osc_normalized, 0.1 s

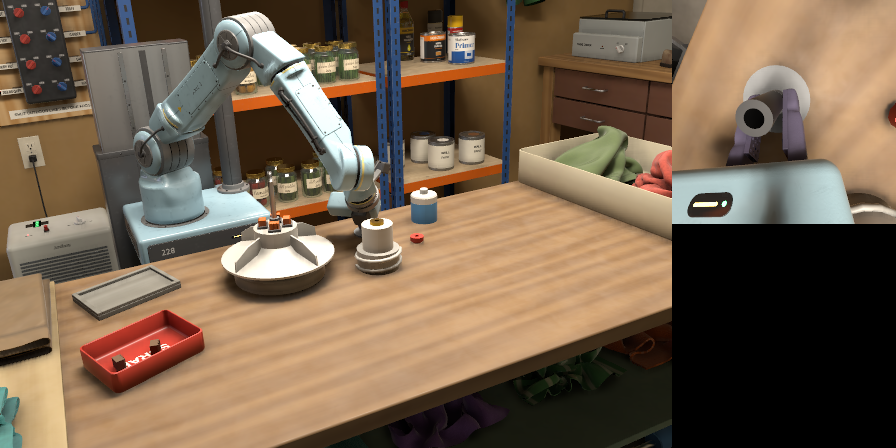R 464 344 21, -40 41 -82, 71 71 1, 19. Base. Camera 1591 -224 521, -86 37 -37, 42 91 -6

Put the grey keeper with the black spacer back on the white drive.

[0.000, 0.000, 0.015, 0.000, 0.000, 0.000, 0.73, 0.000, 0.000, 0.000]
